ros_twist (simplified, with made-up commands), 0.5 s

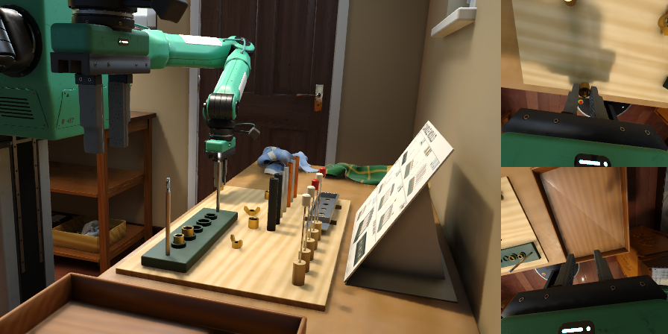R 485 -475 295, 0 0 -100, -6 -100 0, 34. L 367 247 58, 0 0 -100, -2 -100 0, 19. Base. Camera 778 -922 387, -26 94 -22, 96 28 4

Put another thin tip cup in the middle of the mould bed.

right_twist: {linear: {x: 0.001, y: -0.002, z: -0.001}, angular: {x: 0.00, y: 0.00, z: 0.00}}
right_gripper: {position: 0.034}
left_twist: {linear: {x: -0.009, y: -0.256, z: 0.104}, angular: {x: -0.01, y: -0.01, z: -0.77}}
left_gripper: {position: 0.000}
cmd_vel: {linear: {x: 0.000, y: 0.000}, angular: {z: -0.002}}
